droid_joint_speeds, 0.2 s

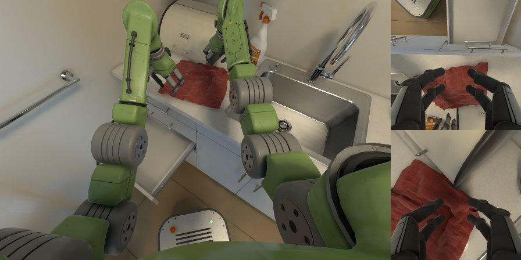R joints 4 57 28 30 145 112 -135, 784 -233 1009, 39 1 -92, 8 -100 2, 44, tips 19 -30 147, 18 30 147, -18 30 147, -18 -30 147. L joints -18 26 75 24 67 -148 -54, 605 -1 1039, 17 -17 -97, 71 71 0, 42, tips 18 29 147, 18 -29 147, -18 -29 146, -18 29 147. Torso joints 634. Camera 104 -13 1467, 53 -9 -84, -17 -98 0

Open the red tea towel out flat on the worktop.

[-0.18, -0.19, 0.12, 0.27, -0.35, -0.06, 0.79, 0.65, 0.000, 0.000, 0.000, 0.000, 0.000, 0.000, 0.000, 0.000, 0.000, 0.000, 0.000, 0.000, 0.00, 0.00, 0.00, 0.00, 0.00, 0.00, 0.00, 0.67, 0.000, 0.000, 0.000, 0.000, 0.000, 0.000, 0.000, 0.000, 0.000, 0.000, 0.000, 0.000, 0.000]
